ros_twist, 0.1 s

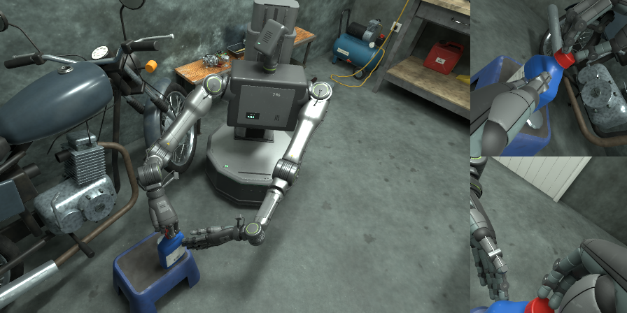R 734 -371 461, 1 -2 -100, 83 56 0, 14, tips 15 41 147, 28 75 149, 7 70 147, -12 51 67, -26 50 61. L 636 -252 382, -75 -61 -26, -66 69 30, 33, tips 66 -124 88, 33 -169 118, 5 -180 124, -21 -172 116, -47 -147 101. Camera 1373 -191 1527, -71 4 -70, -3 100 9

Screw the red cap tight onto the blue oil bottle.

right_twist: {linear: {x: -0.002, y: -0.001, z: 0.019}, angular: {x: 0.08, y: 0.04, z: 0.19}}
right_gripper: {position: 0.019}
right_thumb: {thumb_x: 0.001, thumb_y: -0.050, thumb_z: 0.004}
right_index: {index_x: -0.001, index_y: 0.028, index_z: 0.002}
right_middle: {middle_x: 0.000, middle_y: 0.021, middle_z: 0.006}
right_ring: {ring_x: 0.000, ring_y: 0.000, ring_z: 0.010}
right_little: {little_x: 0.010, little_y: -0.030, little_z: 0.020}
left_twist: {linear: {x: 0.003, y: 0.003, z: 0.000}, angular: {x: 0.00, y: 0.00, z: 0.00}}
left_gripper: {position: 0.033}
left_thumb: {thumb_x: 0.000, thumb_y: 0.000, thumb_z: 0.000}
left_index: {index_x: -0.002, index_y: -0.011, index_z: -0.008}
left_middle: {middle_x: 0.000, middle_y: 0.000, middle_z: 0.000}
left_ring: {ring_x: 0.000, ring_y: 0.000, ring_z: 0.000}
left_little: {little_x: 0.000, little_y: 0.000, little_z: 0.000}
